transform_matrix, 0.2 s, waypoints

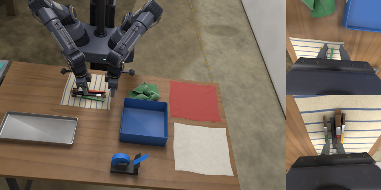R 497 -11 37, 0 20 -98, -100 -4 -1, 22. L 528 134 86, 0 0 -100, 100 0 0, 41. Base. Camera 1624 181 1248, -68 7 -73, -3 99 12
right matrix: 0.043 -0.999 0.002 0.497 -0.978 -0.042 0.203 -0.011 -0.203 -0.010 -0.979 0.037; gripper: 0.022
left matrix: 0.002 1.000 0.001 0.528 1.000 -0.002 -0.001 0.134 -0.001 0.001 -1.000 0.086; gripper: 0.041
base: 0.000 0.000 0.000

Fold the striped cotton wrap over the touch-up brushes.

right matrix: 0.043 -0.999 0.001 0.497 -0.978 -0.042 0.203 -0.012 -0.203 -0.010 -0.979 0.041
